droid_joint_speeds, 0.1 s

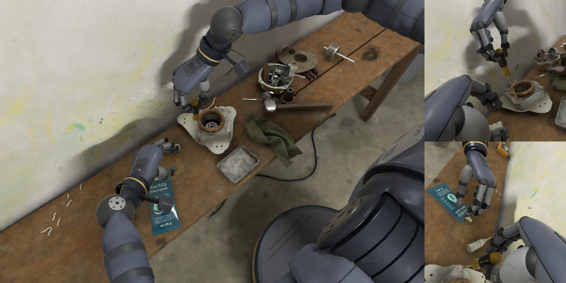R joints 87 7 -91 77 88 -53 -5, 540 139 199, 3 -4 -100, 26 96 -3, 15, tips 15 30 124, 24 60 125, 7 60 125, -10 42 60, -22 40 54. L joints 9 64 -22 98 127 -44 -56, 484 263 126, 8 -56 -82, -66 59 -47, 31, tips 15 -24 125, 24 -69 126, 6 -69 125, -10 -40 66, -21 -39 59. Torso joints 628. Base. Camera 137 405 783, 41 -33 -85, -66 -75 -3

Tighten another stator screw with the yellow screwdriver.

[-0.02, -0.01, -0.01, -0.02, -0.01, 0.02, -0.01, 0.99, 0.000, 0.000, 0.000, 0.000, 0.000, 0.000, 0.000, 0.000, 0.000, 0.000, 0.000, 0.000, 0.000, 0.000, 0.000, 0.00, 0.00, 0.00, 0.00, 0.00, 0.00, 0.00, 0.68, 0.000, 0.000, 0.000, 0.000, 0.000, 0.000, 0.000, 0.000, 0.000, 0.000, 0.000, 0.000, 0.000, 0.000, 0.000, 0.000, 0.000, 0.000, 0.00]
